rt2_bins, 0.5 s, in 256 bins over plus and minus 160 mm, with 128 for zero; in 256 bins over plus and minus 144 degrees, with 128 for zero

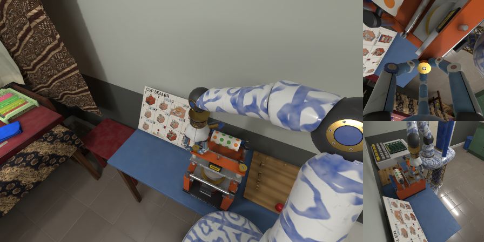R 392 237 1054, 0 0 -100, -100 -1 0, 22, tips 0 -18 146, 18 9 147, -16 9 146. Base. Camera 16 176 1605, 66 21 -72, 31 -95 0

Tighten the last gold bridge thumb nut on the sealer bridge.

0 128 128 128 128 128 71 244 128 130 127 126 127 125 130 127 125 128 128 128
